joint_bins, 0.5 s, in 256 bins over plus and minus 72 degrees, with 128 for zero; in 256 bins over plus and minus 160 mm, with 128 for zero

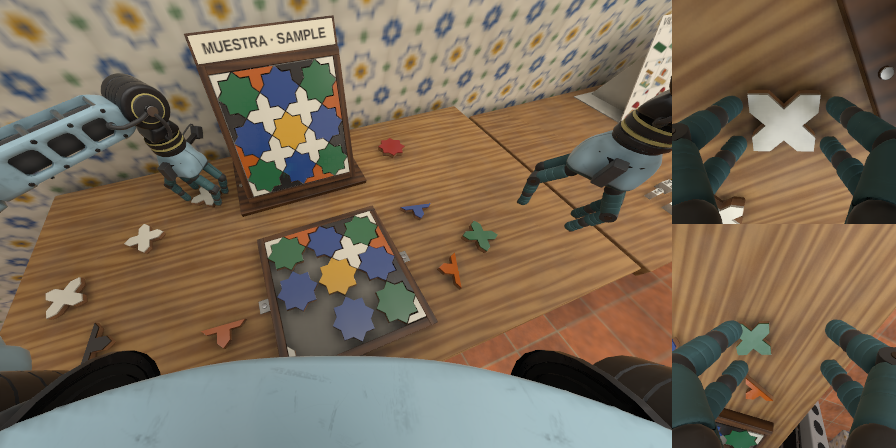R joints 112 89 -92 119 -80 107 -15, 364 -384 122, 0 0 -100, -70 -72 0, 62, tips 19 -39 131, 19 39 131, -19 39 131, -19 -39 131. L joints 90 65 -90 100 -90 90 -64, 479 316 22, 0 0 -100, -17 -99 0, 63, tips 19 40 131, 19 -39 131, -19 -40 131, -19 39 131. Torso joints 572. Base. Head 0 57. Camera 122 0 439, 54 0 -84, 0 -100 0

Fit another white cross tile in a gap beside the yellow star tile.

128 128 128 128 128 128 128 143 128 128 128 128 128 128 128 128 128 128 128 128 128 128 128 128 128 128 128 122 128 124 128 128 133 128 128 132 128 128 124 128 128 128 128 128 128 128
